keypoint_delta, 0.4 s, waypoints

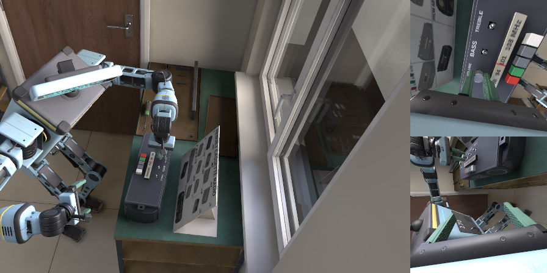R -301 1229 731, 26 52 81, 17 80 -57, 108. L -33 1318 1026, 1 100 0, -100 1 9, 21. Base. Camera 1461, 10 75 66, 99 -13 0

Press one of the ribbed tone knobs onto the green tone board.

R500500500 L504504502507500500490500502 B500500500
